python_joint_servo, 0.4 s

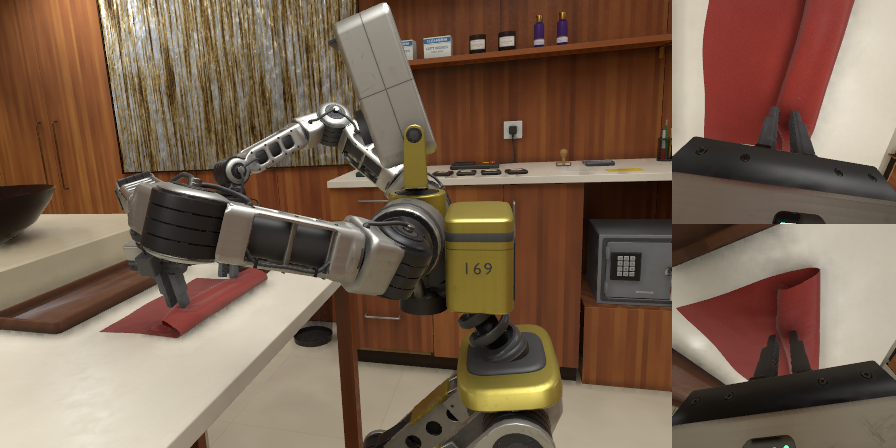R joints 132 15 -125 93 -40 58 -31, 436 -1 41, 2 26 -96, -100 8 0, 16. L joints 118 45 -109 96 -59 80 -48, 451 165 40, -2 -26 -96, -100 8 0, 16. Torso joints 232. Base. Camera -77 923 341, 28 -94 -20, -96 -27 -7
right.servo_j([2.310, 0.258, -2.189, 1.632, -0.690, 1.004, -0.545])
right.gripper.move(0.016)
left.servo_j([2.062, 0.792, -1.895, 1.683, -1.033, 1.390, -0.829])
left.gripper.move(0.016)
torso.move(0.232)
base.move(0.000, 0.000, 0.000)

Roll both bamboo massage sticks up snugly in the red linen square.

right.servo_j([2.325, 0.316, -2.174, 1.598, -0.687, 1.086, -0.593])
left.servo_j([2.076, 0.729, -1.873, 1.638, -1.022, 1.422, -0.801])
